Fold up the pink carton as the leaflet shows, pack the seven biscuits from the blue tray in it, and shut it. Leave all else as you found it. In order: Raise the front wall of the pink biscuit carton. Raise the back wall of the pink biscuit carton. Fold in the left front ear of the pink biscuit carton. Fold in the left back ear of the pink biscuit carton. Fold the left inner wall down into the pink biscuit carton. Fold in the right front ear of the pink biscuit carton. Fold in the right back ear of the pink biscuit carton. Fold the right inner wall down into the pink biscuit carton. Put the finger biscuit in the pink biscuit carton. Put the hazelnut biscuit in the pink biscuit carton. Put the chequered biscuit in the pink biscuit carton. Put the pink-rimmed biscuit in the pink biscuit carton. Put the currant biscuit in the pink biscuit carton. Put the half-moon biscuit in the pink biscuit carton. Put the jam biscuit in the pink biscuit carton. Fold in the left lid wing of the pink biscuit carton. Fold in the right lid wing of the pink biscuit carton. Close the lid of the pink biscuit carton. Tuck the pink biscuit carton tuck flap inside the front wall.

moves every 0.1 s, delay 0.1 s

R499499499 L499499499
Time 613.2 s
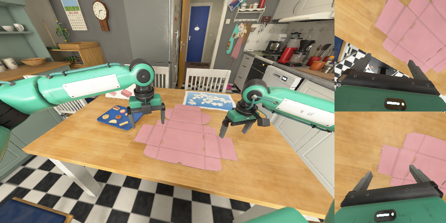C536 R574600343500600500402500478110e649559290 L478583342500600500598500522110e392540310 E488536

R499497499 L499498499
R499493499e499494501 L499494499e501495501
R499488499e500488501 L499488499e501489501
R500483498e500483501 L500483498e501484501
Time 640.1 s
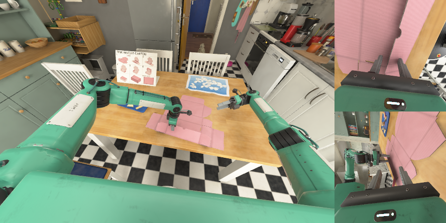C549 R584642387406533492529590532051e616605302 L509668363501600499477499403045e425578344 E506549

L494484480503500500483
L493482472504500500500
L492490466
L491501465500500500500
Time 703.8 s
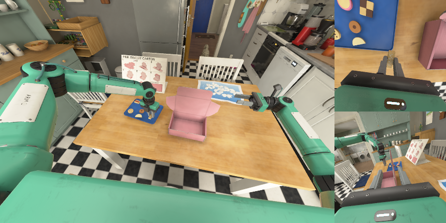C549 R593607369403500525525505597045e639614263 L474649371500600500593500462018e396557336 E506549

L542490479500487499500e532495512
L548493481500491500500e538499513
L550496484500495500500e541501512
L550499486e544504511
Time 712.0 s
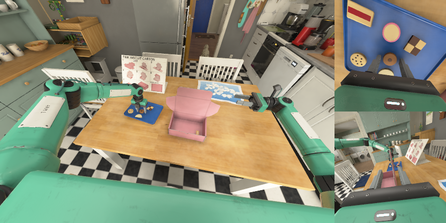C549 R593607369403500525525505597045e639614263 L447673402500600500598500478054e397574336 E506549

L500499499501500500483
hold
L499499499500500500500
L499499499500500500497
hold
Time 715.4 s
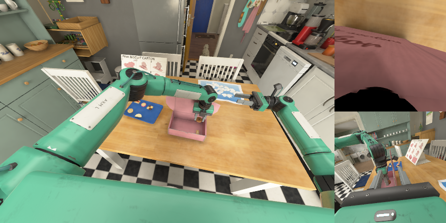C549 R593606369403500525525505597045e638614263 L550650364500600500598500478038e464565340 E506549

hold
hold
L498499500
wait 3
L498515498
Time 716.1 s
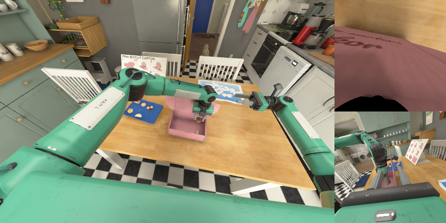C549 R593606369403500525525505597045e638614263 L549650364500600500598500478038e464565340 E506549

L498531497
L499537498e510524494
L499536499e511523493
L499529499e508521493
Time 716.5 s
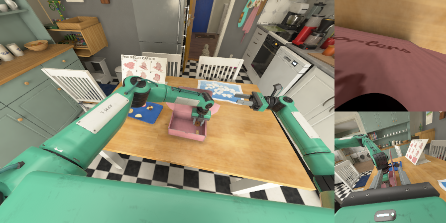C549 R593607369403500525525505597045e638614263 L549667364500600500598500478038e467576338 E506549

L498520499501500500509e507516495
L499509499
hold
hold
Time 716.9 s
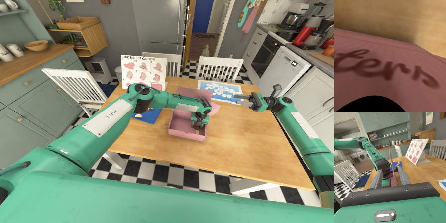C549 R593607369403500525525505597045e638614263 L549673364500600500598500478047e468580337 E506549

L499499499
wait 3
L499479499
L499459499
L498449500e494471507
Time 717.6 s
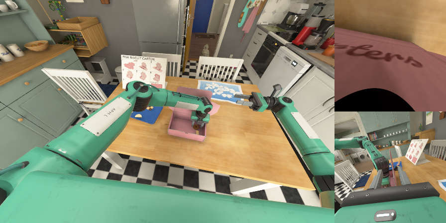C549 R593607369403500525525505597045e638614263 L549664364500600501598500478047e466574339 E506549

L494450500499500500500e490469506
L479461502e477474508
Re499500503 L462476505e464482509
L452488506e457489509
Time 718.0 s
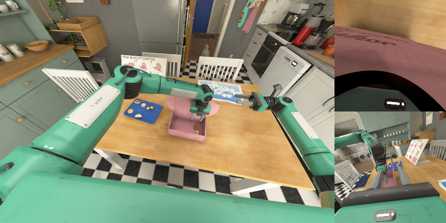C549 R593607369403500525525505597045e638614263 L540647365500600500597500478047e455562343 E506549

L448495506e455494507
Re499499503 L447499506e455495504
L447500506e455494501
L447500506e456495499
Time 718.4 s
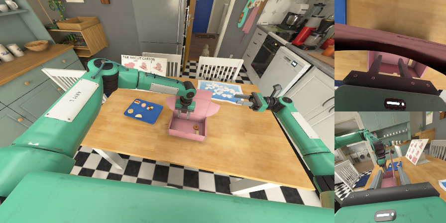C549 R593606369403500525524505597045e639613263 L518646368500600500597500478047e434557345 E506549

L448499507
L447499506
L446501506
L448500510500501500500e461498491
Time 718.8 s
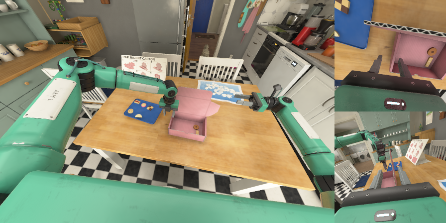C549 R593607369403500525525505597045e639614263 L495646372500600500597500478047e413557342 E506549

L450503515500503500511e467500491
L456507523500505501500e477504493
L461511530500507501500
L469514537500510500500
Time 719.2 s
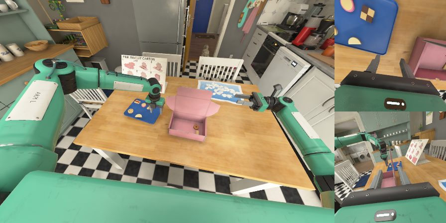C549 R593607369403500525525505597045e639614263 L475650382500600500596500470058e401558339 E506549

L475515542500512500500
L479517544500512500500
L483517544501512500500e522519507
L485515539501512500500
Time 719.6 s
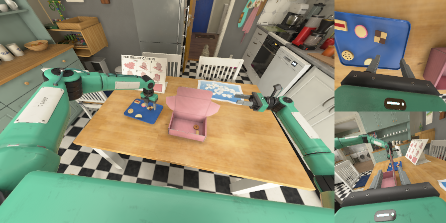C549 R593607369403500525525505597045e639614263 L466658401500600499589499453058e405566340 E506549

L488512533501510500500
L492508521501506500500
L496503510501503500500
L499500503
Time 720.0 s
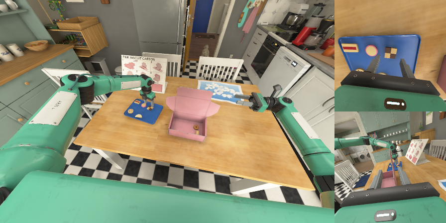C549 R593607369403500525525505597045e639614262 L462662411500600499583499444058e411572341 E506549

hold
L500499499
hold
hold
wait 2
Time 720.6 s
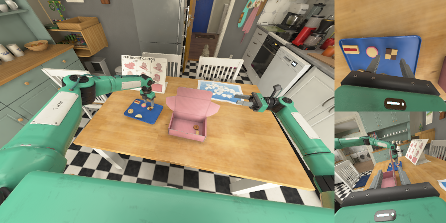C549 R593607369403500525525505597045e639614263 L462662412500600500583500444058e411572341 E506549

L500499499
hold
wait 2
L500511498500497500497
L501523497500495500500
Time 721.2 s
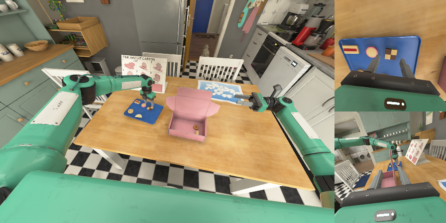C549 R593607369403500525525505597045e639614263 L462663412500600500583500445056e412573341 E506549

L501525498
L500519499500499500500
L499510499
L499502499
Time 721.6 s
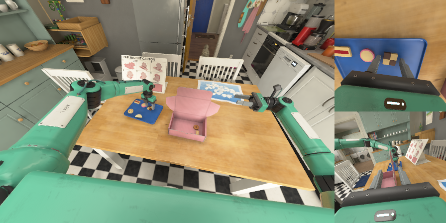C549 R593607369403500525525505597045e639614262 L463673411500600499586500448055e415579341 E506549

hold
L499499499501500500483
L499499499
hold
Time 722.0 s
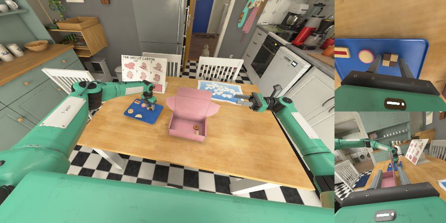C549 R593607369403500525525505597045e639614263 L463673412500600500586500448039e415579341 E506549

L499499499500500500497
hold
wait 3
L500482498e499487502
L500465495500499500500
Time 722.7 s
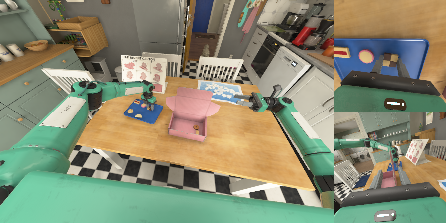C549 R593607369403500525525505597045e639614262 L463672411500600500586500448039e414577341 E506549

L503462482500496500500
L507470466499493500500
L509477456500492500500e476478494
L511483451500491499500e479479494
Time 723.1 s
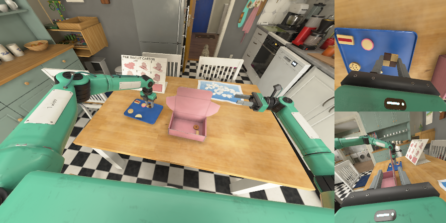C549 R593607369403500525525505597045e639614263 L465657402500600500589500455039e404565339 E506549

L512485450499490499500
L513485450499490500500
L517487452499491500500
L524488454499492500500e504489501
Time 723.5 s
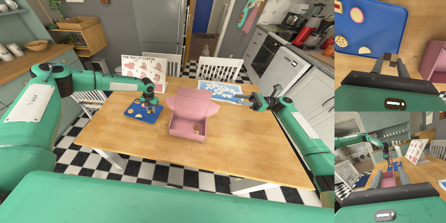C549 R593607369403500525525505597045e639614263 L471651380500600500595500468039e397558337 E506549

L532489460500494500500e516492506
L539492467500495500500e525495509
L544495474e533498511
L547498480499499500500e541504512
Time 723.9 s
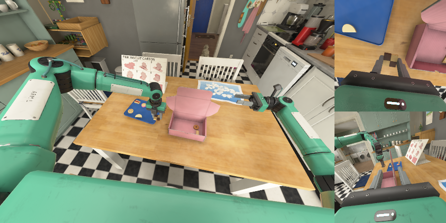C549 R593607369403500525525505597045e639614263 L486647364500600501597500477039e407554341 E506549

L550498484e544505511
L550499486e546506509
L550499487e545505506
L550499488e546506504
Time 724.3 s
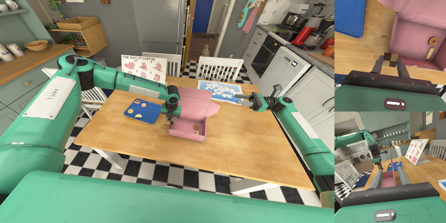C549 R593607369403500525525505597045e639614263 L509646357499600500597501477039e427556344 E506549

L550499488e548509502
L548500488e546509499
Re498503504 L539508489e538512498
L527513492e528515497
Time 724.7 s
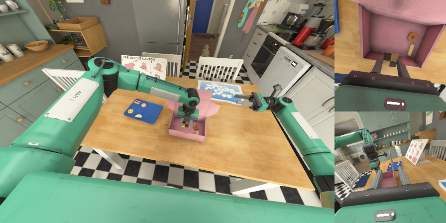C549 R593606369403500525524505597045e638613263 L531646352499600500597501477039e446558344 E506549

L515510496e519509498
Re498504503 L506506497e509507499
L502500499
hold
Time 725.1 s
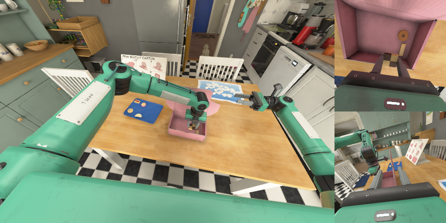C549 R593606369403500525525505597045e638614263 L537650351500600499597500477039e451561344 E506549

L499500499
hold
L499502499
L499515500
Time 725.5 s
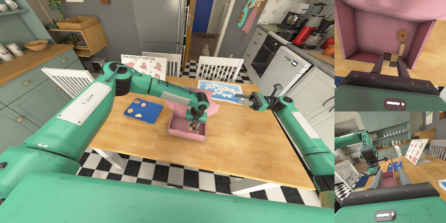C549 R593606369403500525525505597045e638614263 L537651351500600500597500477039e451562344 E506549

L500529500
L500536500e510523497
L499536500
L499529499
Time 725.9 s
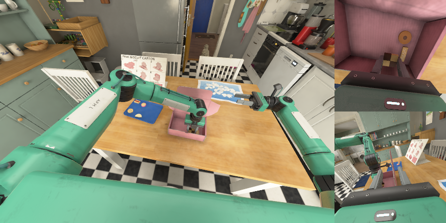C549 R593606369403500525525505597045e638614263 L537666351500600499597500477039e454571343 E506549

L498520498501500499509
L498510499
hold
hold
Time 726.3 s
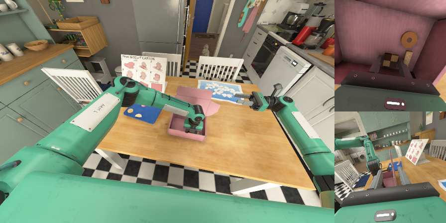C549 R593606369403500525525505597045e638614263 L537672351500600500597500477048e454575342 E506549

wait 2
L499479499
L499459499e497475504
L499450500e494469503
L495451500e491471503
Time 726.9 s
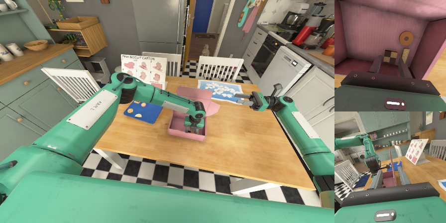C549 R593606369403500525525505597045e638613263 L537661351500600500597500477048e452566343 E506549

L480461504
L464476507
L453486511
L449496511e456493500
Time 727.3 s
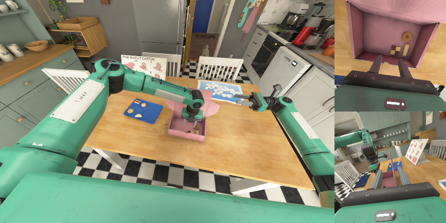C549 R593607369403500525525505597045e638614263 L526646354501600501597500477048e436558345 E506549

Re500499503 L449500511e458494498
L449499511499500501500e457495496
L448499510
L449501510
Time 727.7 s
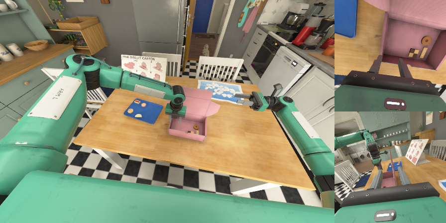C549 R593606369403500525525505597045e639614263 L504646359500600500597500477048e417555343 E506549

L449500514
L450501516500500500511e463497489
L453503521
L457504527
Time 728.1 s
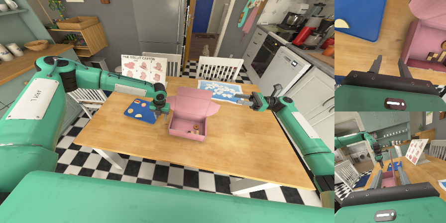C549 R593607369403500525525505597045e639614263 L482647366501600500597499477059e400554338 E506549

L463508533
L469510538
L473511542e503512502
L476511544e508511504
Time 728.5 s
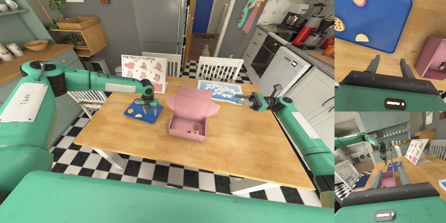C549 R593607369403500525525505597045e639613263 L467651382500600499597499477059e395559336 E506549

Re499501502 L478511544e513514505
L478512544e516517506
L478512545
L478512543
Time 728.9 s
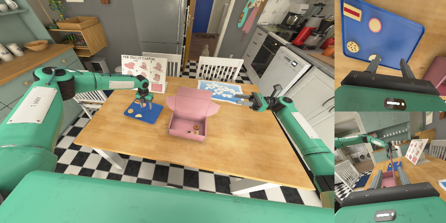C549 R593607369403500525525505597045e639614263 L457657402500600499597499477059e401567338 E506549

L480511539
L484508533
L490505520501500501500
L496502509
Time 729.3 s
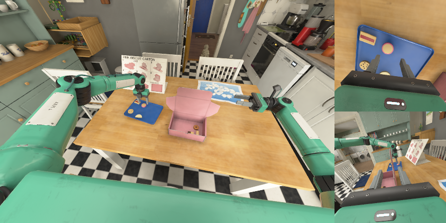C549 R593608369403500525525505597045e639614262 L449662418500600499597499477059e410574340 E506549

L499500503
hold
hold
hold
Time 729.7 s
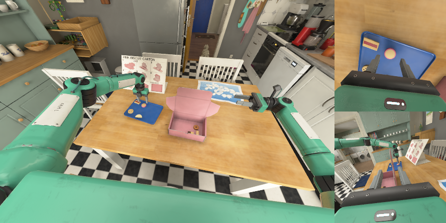C549 R593608369403500525525505597045e639614262 L448663420500600499597500477059e411575341 E506549

L499511499501500500497
L499523500
L499525499
L499518499
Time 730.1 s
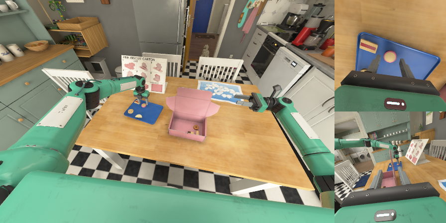C549 R593608369403500525525505597045e639614262 L448671420500600500597500477056e414580340 E506549

L500510498e509507501
hold
L499498499
L499498499500500500483
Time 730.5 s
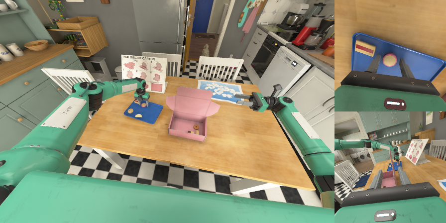C549 R593607369403500525525505597045e639613262 L448672420500600500597500477056e415580341 E506549

hold
hold
hold
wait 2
L499482498
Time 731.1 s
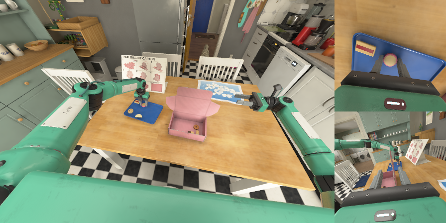C549 R593607369403500525525505597045e639614263 L448672420500600500597500477041e415580341 E506549

L501465495
L508463483
L518471468e478474497
L523479460e481477496
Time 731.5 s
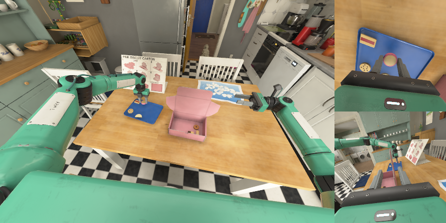C549 R593607369403500525524505597045e639614263 L453658413500600501597501477041e406569340 E506549

L526484457e486480496
L527486455e490484497
L527487454e493487498
Re498501503 L529487456499499499500e499488500
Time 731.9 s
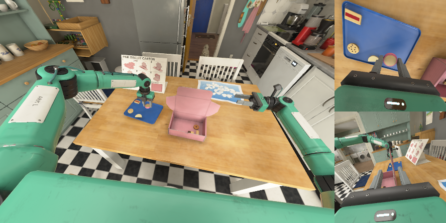C549 R593607369403500525525505597045e639614263 L464652394499600501597501477041e399561338 E506549

L532488458e506488502
L536490463
L541491468
L546493475
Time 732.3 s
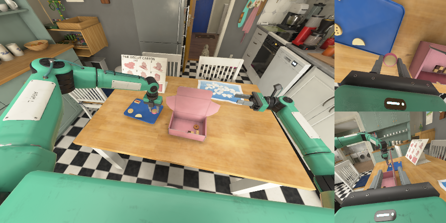C549 R593606369403500525525505597045e639614263 L481647378500600500598500478041e404556340 E506549

L549495481e538501511
L551497487e545502511
L552499491e547505509
L552500492e546506506
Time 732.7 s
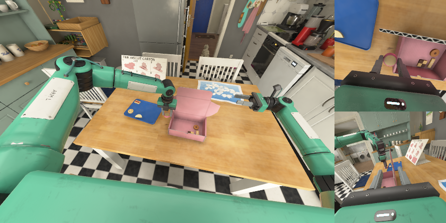C549 R593607369403500525525505597045e638614263 L503647372500600500598500478041e422557344 E506549

L551499493
L551498493
L550500493
L541507494e541511497
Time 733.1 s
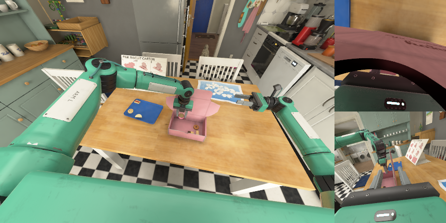C549 R593607369403500525525505597045e638614263 L527647369500600499598500478041e442560345 E506549

L528513496
L516511497
L507505498
L501501499
